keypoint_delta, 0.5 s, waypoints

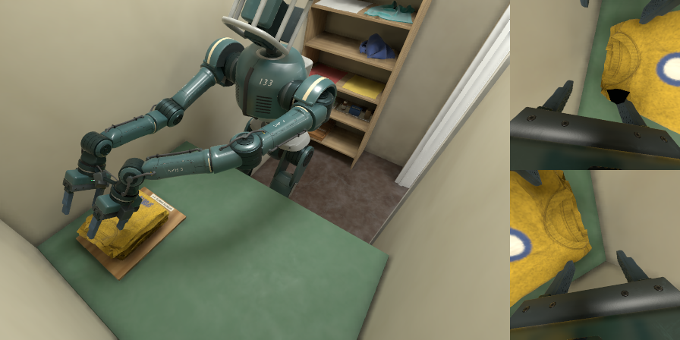R -509 680 464, -36 81 -47, -46 -59 -66, 77. L -404 680 388, -50 79 -36, 46 59 66, 77. Base. Camera 1633, 2 73 68, 100 -3 0

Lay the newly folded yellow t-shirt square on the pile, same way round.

R524417523517506521510523512 L525418524518505520510523511 B500500500
